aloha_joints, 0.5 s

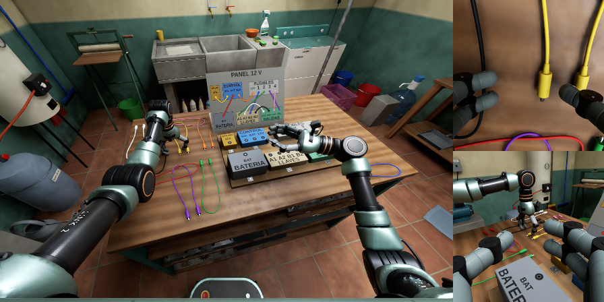R joints 15 28 99 108 -70 26, 550 -156 232, 31 95 -4, 95 -31 0, 31, tips 0 -24 145, 12 23 146, -12 23 146. L joints 55 1 42 1 -97 106, 669 248 22, 0 -1 -100, 30 -95 0, 59, tips 0 39 137, 12 -38 138, -12 -38 138. Torso joints 707. Base. Head 0 48. Camera 133 -1 617, 67 0 -74, 0 -100 0
[0.962, 0.021, 0.736, 0.018, -1.697, 1.859, 0.47, 0.000, 0.039, 0.137, 0.012, -0.038, 0.138, -0.012, -0.038, 0.138, 0.266, 0.486, 1.732, 1.883, -1.220, 0.449, 0.24, 0.000, -0.024, 0.145, 0.012, 0.023, 0.146, -0.012, 0.023, 0.146, 0.707, 0.000, 0.000, 0.000, 0.000, 0.836]

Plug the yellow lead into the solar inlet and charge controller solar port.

[0.958, 0.017, 0.699, 0.007, -1.657, 1.860, 0.47, 0.000, 0.039, 0.137, 0.012, -0.037, 0.138, -0.012, -0.037, 0.138, 0.266, 0.486, 1.732, 1.883, -1.220, 0.449, 0.25, 0.000, -0.025, 0.145, 0.012, 0.024, 0.146, -0.012, 0.024, 0.146, 0.707, 0.000, 0.000, 0.000, 0.000, 0.837]
